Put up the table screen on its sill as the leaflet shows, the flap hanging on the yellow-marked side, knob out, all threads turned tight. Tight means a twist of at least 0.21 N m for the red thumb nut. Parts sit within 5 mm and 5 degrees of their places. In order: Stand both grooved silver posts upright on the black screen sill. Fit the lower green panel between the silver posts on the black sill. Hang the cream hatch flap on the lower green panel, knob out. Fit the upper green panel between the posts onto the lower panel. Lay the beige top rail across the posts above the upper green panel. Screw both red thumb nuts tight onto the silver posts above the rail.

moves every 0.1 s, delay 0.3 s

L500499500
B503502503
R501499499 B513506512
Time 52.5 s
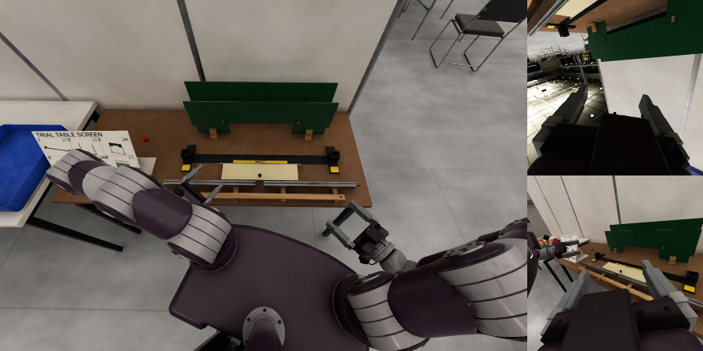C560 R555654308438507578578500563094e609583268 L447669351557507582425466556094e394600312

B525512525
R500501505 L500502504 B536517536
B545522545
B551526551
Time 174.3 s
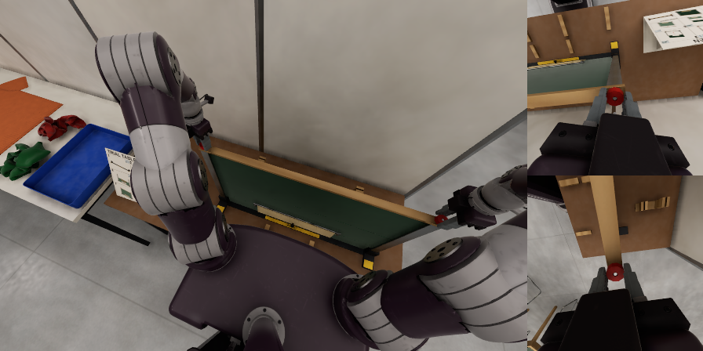C560 R629650299499600499540501591031e587544271 L441649372500600500428500569031e453545321

R499499499500555500500 L499499499500555500500
R500499499500555500500 L499499499500554499500
R500499499500555500500 L499499498500554500500
R500499499500555500500 L500499498500555500500
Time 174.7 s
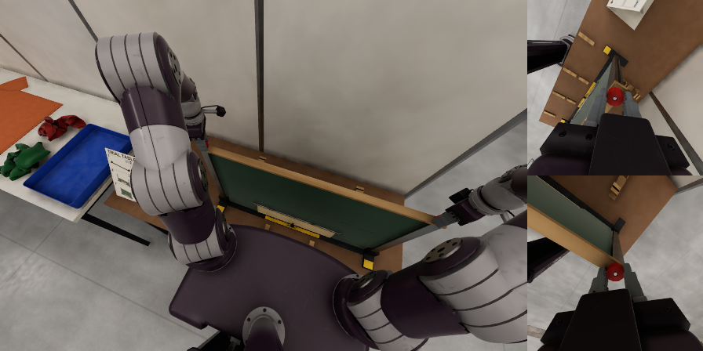C560 R629650299499600499597501523031e587544271 L441649372500600500513500599031e453545321

R499499499500554500500 L500499499500555500500
R499499499500554500500 L499499499500555500500
R499499499500555500500e502497501 L499499499500555500500e500501500
R499499498500555500500 L499499499500555500500
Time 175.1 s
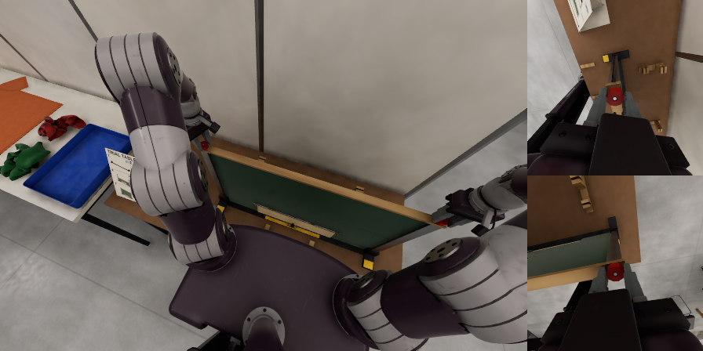C560 R629650299499600499583500444031e587544271 L441649371500600500581500559031e453545321

R500499498501555500500 L500499499500555500500
R499499499501555500500 L499498498500555500500
R499499499500555500500 L499498498500555500500
R499499499500555500500 L499498499500555500500
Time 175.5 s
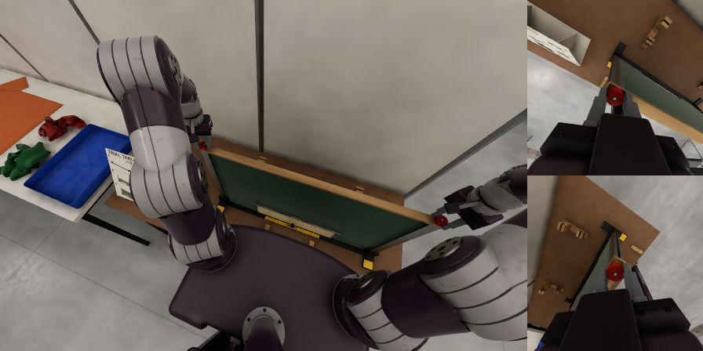C560 R629651299499600499516499401031e588544271 L441650372500600500598500480031e453546321

R499499499500555500500 L500498499500554500500
R500499499500555500500 L500498499500555500500
R500499498500555500500 L500498499500555500500
R499498498500555500500 L499498499500555500500
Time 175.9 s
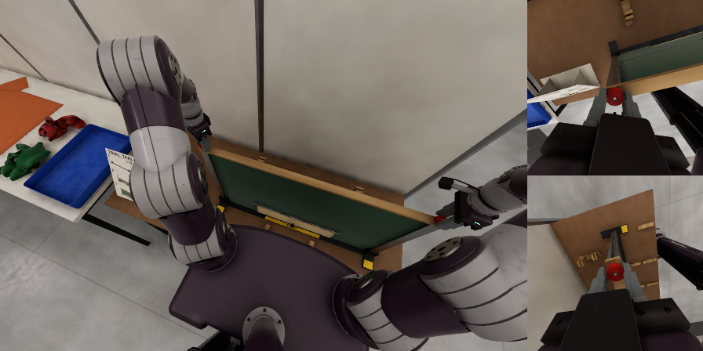C560 R629651299499600499438498421031e588545271 L441650371500600500552500415031e453546321

R499498499500554500500 L499498498500555500500
R499498499500554500500 L499498498500555500500
R499498499500555500500 L500498498500554500500
R499498498500552500500 L500498498500551500500
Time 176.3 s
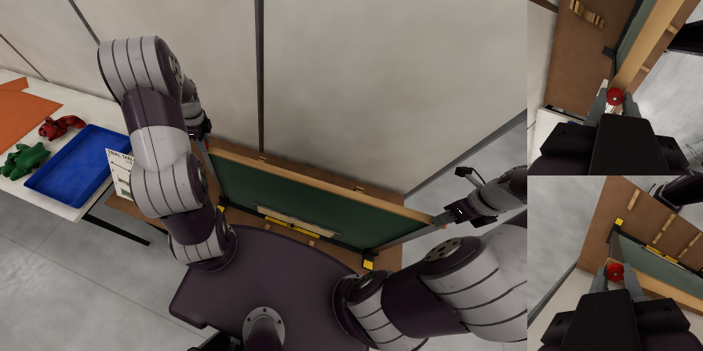C560 R629651299499600499400499492031e587545271 L441650372500600500473500404031e453546321

R500498498500532500500 L499498499500532500500
R500498499500511500500 L499498499500512500500
hold
R499498499
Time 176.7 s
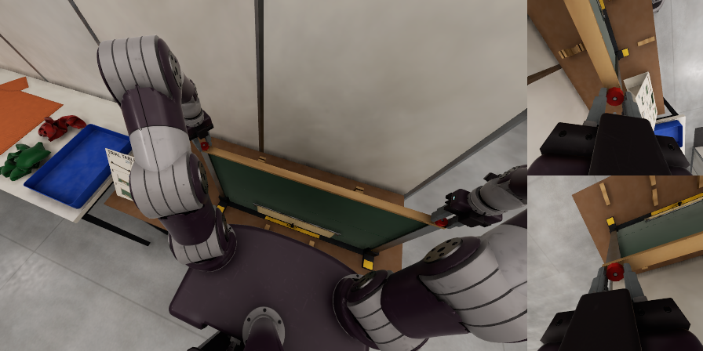C560 R629651299499600499422500563031e587545271 L441650371499600500414500449031e453546321

hold
hold
L499497498
R499497498
hold
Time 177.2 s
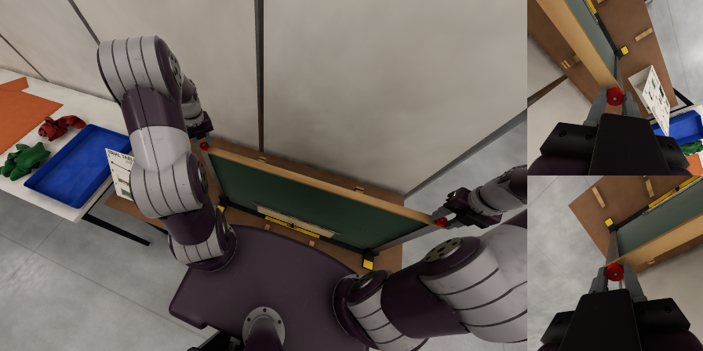C560 R629651299499600499424500566031e587545271 L441650371500600500412500453031e453546321

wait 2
R500498499500500500514 L499498498500500500514
hold
R499498498
hold
R499500499500488500500 L500499500500487500500
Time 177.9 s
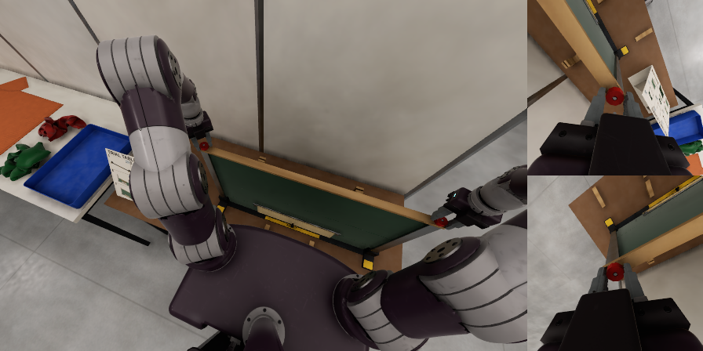C560 R629651299499600499424500566045e587545271 L441650371500600501412500453045e453546321

R500500500500466500500 L500499500500466500500
R500499499500451500500 L499499499500451500500
R499499498500446500500 L499499498500446500500
R499499498500445500500 L499499498500445500500
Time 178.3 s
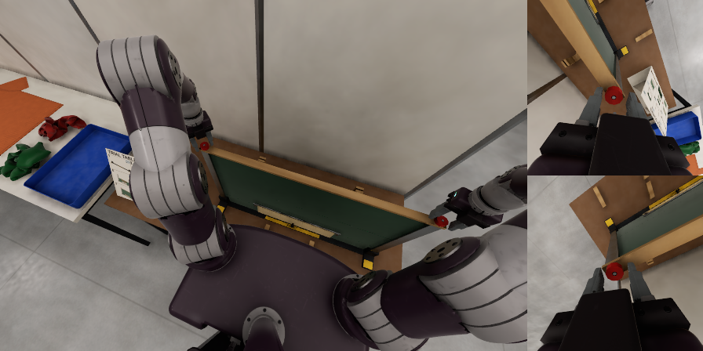C560 R629651299499600499416500554045e587545271 L441650372500600500420500440045e454546321

R499499499500445501500 L500499498500445500500
R500499499500445501500 L500500499500445500500
R500500499500446500500 L500500499500445500500
R500499499500446500500 L500499499500445500500
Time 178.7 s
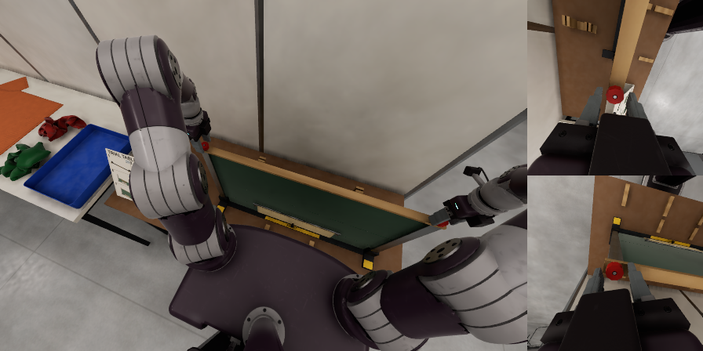C560 R629651299500600499401500487045e587544271 L441650371500600500477500403045e453546321

R499499499500445500500 L499499499500445500500
R499499498500445500500 L499499499500445500500
R499499498500445500500 L499499498500446500500
R500499499500445501500 L500499499500446500500
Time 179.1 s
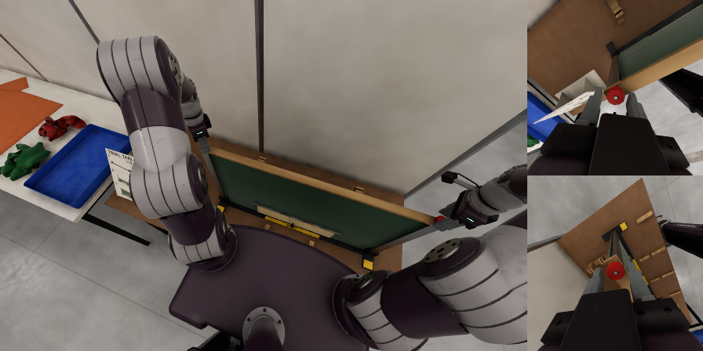C560 R629651299500600499450499413045e587545271 L441650371499600500565501424045e453546321

R500499499500446501500 L500499499500445500500
R500500499500446500500 L500499499500445500500
R499500499500445500500 L499499499500445500500
R499499499500445500500 L499500499500446500500
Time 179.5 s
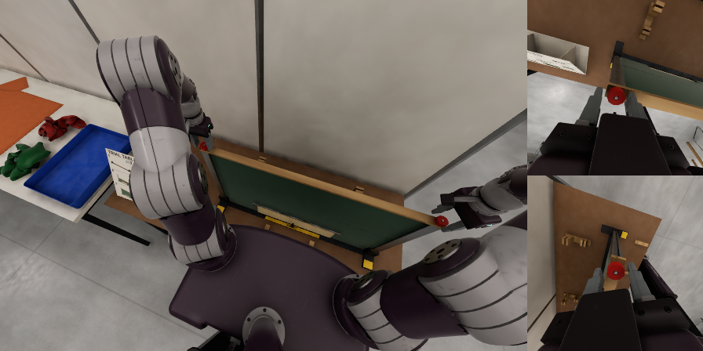C560 R629651299499600499530499405045e587545271 L441650372499600500600501495045e454546321

R499499499500445500500 L499500499500446500500
R499499499500445500500 L500499499501445500500
R500499499500445500500 L500499499501445500500
R500499498500446500500 L500499498500445500500
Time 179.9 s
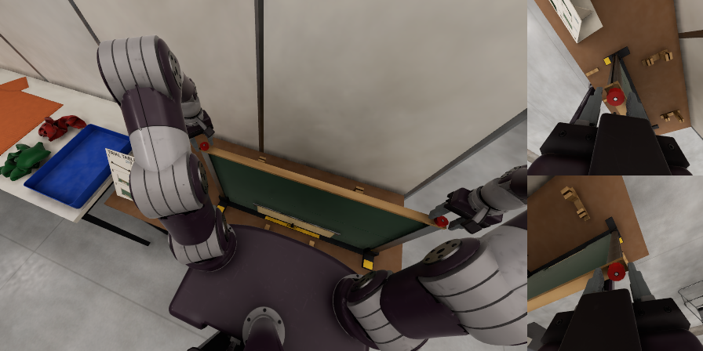C560 R629651299499600499590500457045e587545271 L441650372499600500572501570045e453546321

R500499498500446500500 L499499498500445500500
R500499499500445500500 L499499499500446500500
R499499499500445500500 L500499499500446500500
R499499499500445500500 L500499499501445500500
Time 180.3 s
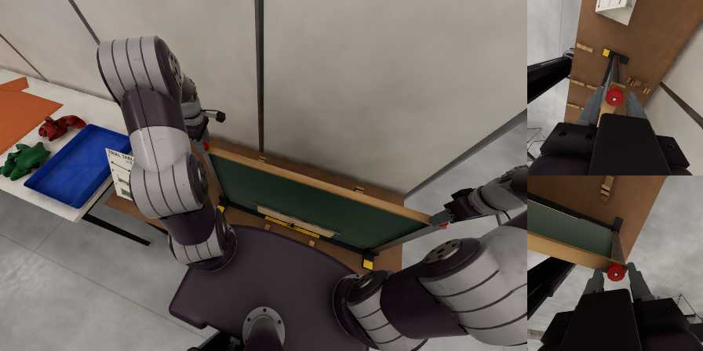C560 R629651299499600499593501537045e587545271 L441650371500600500497500600045e453546321

R500499499500445500500 L500499499501445500500
R500499499501445500500 L499499499500445500500
R499499499501446500500 L499500499500445500500
R499499499500458500500 L500500499500458500500
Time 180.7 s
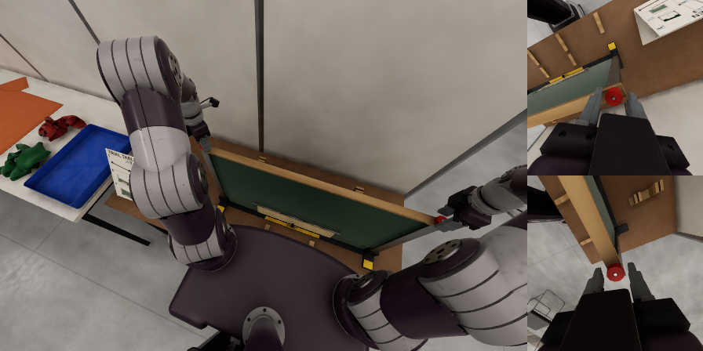C560 R629651299499600498536502593045e587545271 L441650371500600500425500566045e453546321

R500499499500479500500 L500499499500480500500
hold
hold
hold
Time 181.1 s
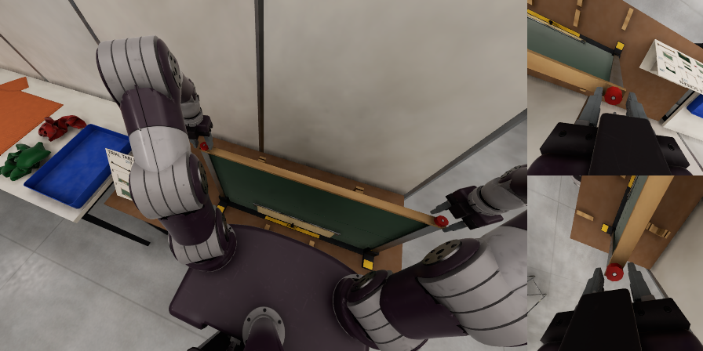C560 R629651299499600498469501595045e587545271 L441650372500600500400500504045e453546321

L499499498500500500500
hold
R499500499
L500500499
hold
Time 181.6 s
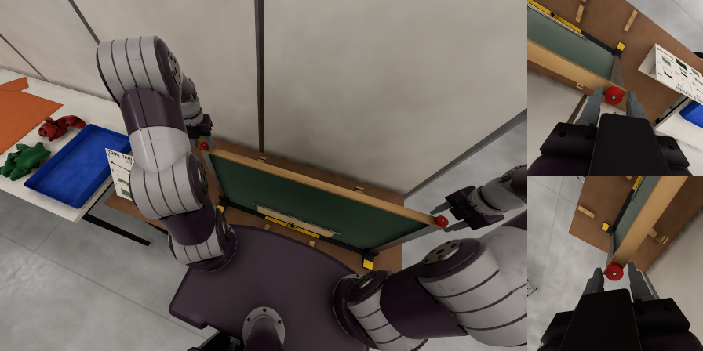C560 R629651299499600499467501595045e587545271 L441649371500600500400500502045e453546321

R500500499
hold
R500499499500500500460 L499499499500500500460
R499499499500500500460 L499499499500500500460
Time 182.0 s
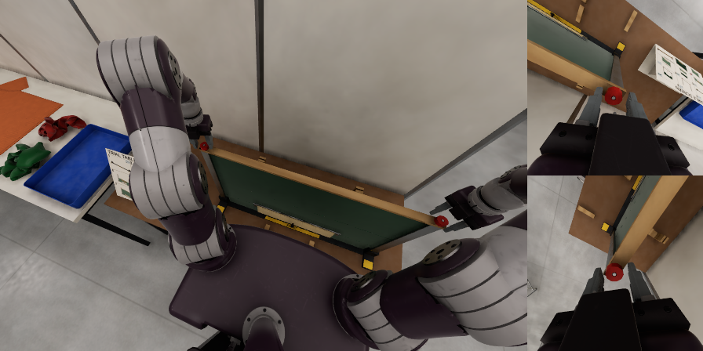C560 R629651299499600499468501595045e587545271 L441650371500600500400500503045e453546321

R499499499500500500470 L500499499500500500460
L500499499500500500490
R500499499500504500500 L499499499500504500490
R500499499500523500500 L499499499500523500490
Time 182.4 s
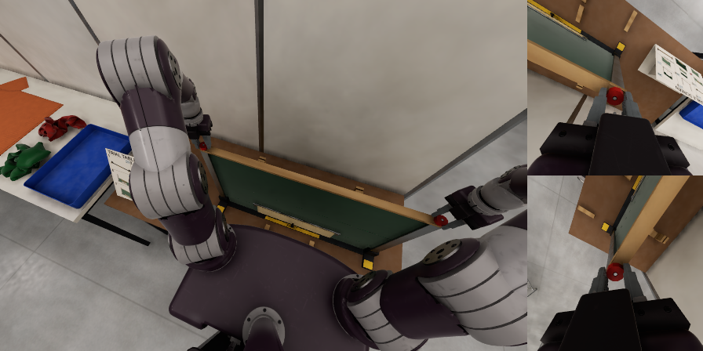C560 R629651299499600499467501595030e587545271 L441650372500600500400500503031e453546321

R499499499500543499500 L499499499500543500500
R499499498500553499500 L500499499500553500500
R499499498500555500500 L500499499500554500500
R500499499500555500500 L499499498500554499500
R500499499500554500500 L499499498500555499500
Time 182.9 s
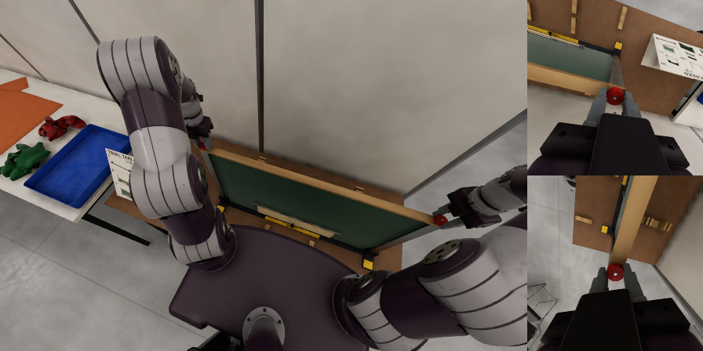C560 R629651299499600499510501599030e587545271 L441650372500600500410500544031e453546321

R499499499500554500500 L499499499500555500500
R499499499500555500500 L500499499500555500500
R499499499500555500500 L500499499500555500500
R499499499500555500500 L499499498500555500500
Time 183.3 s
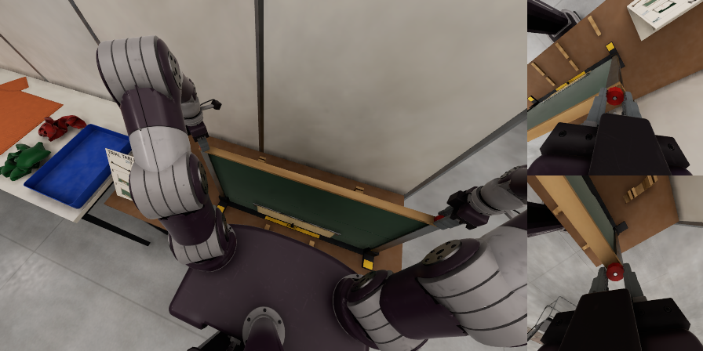C560 R629651299499600499580501560030e587545271 L441650371500600500471500596031e453546321

R499499499500555500500 L499499498500555500500
R500499499500555500500 L499499499500555500500
R500499499500555500500 L500499499499555500500
R499499499500555500500 L499499499499555500500
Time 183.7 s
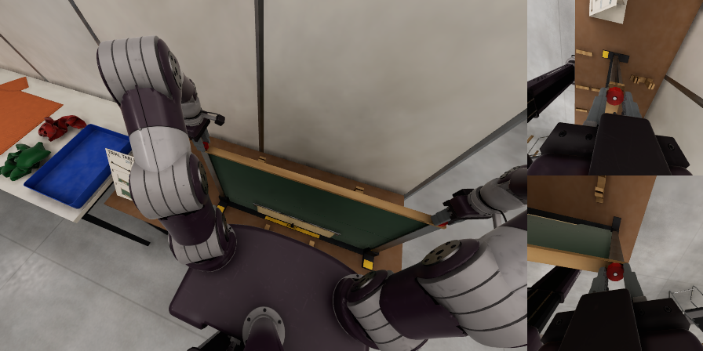C560 R629651299499600499598500482030e587545271 L441650371500600501551500586031e453546321

R499499498500555500500 L499499499500554500500
R499499498500555500500 L499499499500554500500
R499499499500554500500 L499499498500555500500
R499499499500554500500 L499499498500555500500
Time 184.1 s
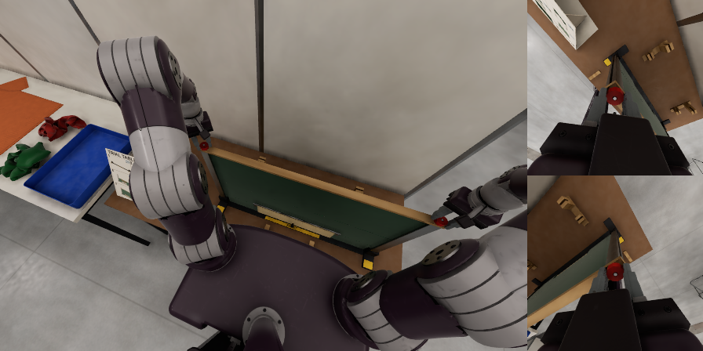C560 R629651299499600499554499416030e587545271 L441650371500600500598500521031e453546321

R499499499500555500500 L500499499500555500500
R500499498500555500500 L500499499500555500500
R500500499500555500500 L499499499500555500500
R499500499500555500500 L499499498500555500500
